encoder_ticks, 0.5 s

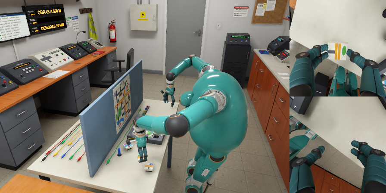R joints 63 86 -68 134 -98 76 -69, 308 -283 118, 0 0 -100, 69 -72 0, 68, tips 0 -43 146, 12 42 146, -12 42 147. L joints 70 88 -81 117 -93 69 -13, 362 361 93, -2 2 -100, 52 -85 -2, 44, tips 0 30 145, 12 -30 146, -12 -30 147. Torso joints 487. Base. Camera 85 1243 910, 25 -87 -43, -96 -27 -1
2769,3022,1276,3578,938,2912,1266,68,0,-43,146,12,42,146,-12,42,147,2842,3048,1130,3382,989,2829,1905,44,0,30,145,12,-30,146,-12,-30,147,487,0,0,2048

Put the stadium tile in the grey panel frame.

2771,3024,1277,3579,938,2911,1266,68,0,-43,146,12,43,146,-12,42,147,2928,2791,1134,3360,952,2918,2370,29,0,17,142,12,-21,144,-12,-20,144,486,0,0,2048
